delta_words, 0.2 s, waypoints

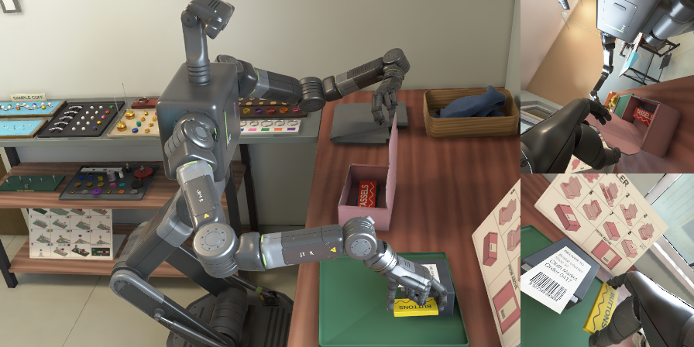R 241 994 1009, 5 100 -7, 99 -6 -9, 91, tips 15 -4 124, 23 103 125, 6 101 126, -10 42 56, -22 42 51. L 299 889 1681, 8 78 -62, 62 45 64, 50, tips 15 -14 124, 24 -80 126, 7 -80 125, -10 -40 66, -21 -39 60. Base. Camera 1083, -5 52 85, 99 10 0

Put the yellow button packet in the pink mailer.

R left 32 up 35 away 36 tipnear 2 ccw 8 tipright 1 close 15t500509502i500496501m500498501r500500500l500500500 L right 0 tipaway 0 open 1t500499500i500500500m500500500r500500500l500500500 B500500500
